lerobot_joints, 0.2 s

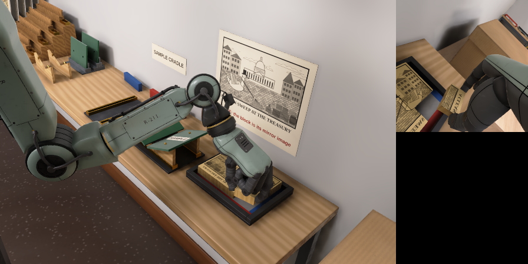R joints 58 8 110 -27 -91 42, 281 -473 84, 0 0 -100, -29 -96 1, 30, tips 19 22 149, 20 90 150, 8 53 76, -14 51 67. Torso joints 612. Base. Camera -346 -540 646, 80 25 -55, 32 -95 5
{"j1.pos": 57.9, "j2.pos": 7.6, "j3.pos": 110.1, "j4.pos": -27.2, "j5.pos": -90.9, "j6.pos": 41.7, "grip.pos": 26, "thumb_x.pos": 19.5, "thumb_y.pos": 22.3, "thumb_z.pos": 149.0, "index_x.pos": 19.7, "index_y.pos": 90.2, "index_z.pos": 150.0, "middle_x.pos": 8.4, "middle_y.pos": 52.9, "middle_z.pos": 76.0, "ring_x.pos": -13.7, "ring_y.pos": 51.1, "ring_z.pos": 67.3, "t1.pos": 611.8, "forward.pos": 0.0, "left.pos": 0.0, "turn_left.pos": 0.0}

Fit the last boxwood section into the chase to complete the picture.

{"j1.pos": 53.8, "j2.pos": 9.8, "j3.pos": 107.1, "j4.pos": -32.7, "j5.pos": -97.1, "j6.pos": 53.4, "grip.pos": 13, "thumb_x.pos": 20.2, "thumb_y.pos": 32.3, "thumb_z.pos": 147.8, "index_x.pos": 20.6, "index_y.pos": 80.5, "index_z.pos": 148.8, "middle_x.pos": 8.3, "middle_y.pos": 52.9, "middle_z.pos": 76.8, "ring_x.pos": -13.7, "ring_y.pos": 51.2, "ring_z.pos": 67.2, "t1.pos": 611.8, "forward.pos": 0.0, "left.pos": 0.0, "turn_left.pos": 0.0}
